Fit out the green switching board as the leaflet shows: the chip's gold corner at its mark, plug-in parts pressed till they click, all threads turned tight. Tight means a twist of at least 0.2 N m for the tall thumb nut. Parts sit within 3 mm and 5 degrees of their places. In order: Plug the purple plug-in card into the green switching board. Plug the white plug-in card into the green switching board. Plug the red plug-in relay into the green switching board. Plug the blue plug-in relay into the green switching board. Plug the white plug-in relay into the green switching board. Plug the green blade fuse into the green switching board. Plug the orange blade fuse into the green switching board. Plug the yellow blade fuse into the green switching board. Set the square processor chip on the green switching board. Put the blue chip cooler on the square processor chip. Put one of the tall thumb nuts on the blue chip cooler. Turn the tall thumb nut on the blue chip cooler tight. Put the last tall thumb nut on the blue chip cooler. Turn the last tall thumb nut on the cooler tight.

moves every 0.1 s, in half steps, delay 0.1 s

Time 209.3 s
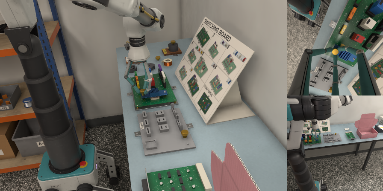C532 R486642487500600500600500499019t500484699i515508700m487509699e466523413

R497498502500646500500
R498498501500646500500
R500496503500646500500e493510490
R500496503500646500500
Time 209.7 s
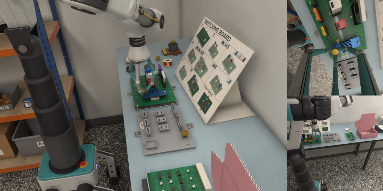C532 R486642487500600500559500419019t500484699i515508699m487508699e465526412

R500496503500646500500
R498496501499646498500
R498496501499646498500t500513496i482490493m515489494
R498498501500646500500e493514493
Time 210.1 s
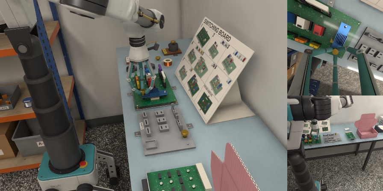C532 R486642487500600500491500400019t500484699i514508699m487508699e464528411

R498498501500646500500
R498498501500646500500
R498498501498646501500
R498496501500646500500
